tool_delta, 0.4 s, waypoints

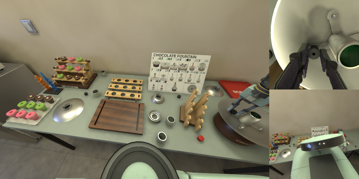R 547 423 261, 0 100 -1, 39 -1 -92, 24. Base. Camera 550, 0 71 70, 100 0 0

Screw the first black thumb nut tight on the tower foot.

R500499500500500599492 B500500500
